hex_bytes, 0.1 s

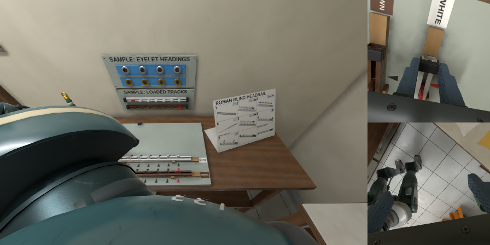R 405 126 -111, 0 100 0, 77 0 -64, 110. L -396 552 340, 0 100 1, -2 -1 100, 28. Base. Head 40 43. Camera 615, 0 68 73, 100 0 0

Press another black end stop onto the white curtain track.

8008008008008008000007FF80181D800800800D92800800800800800
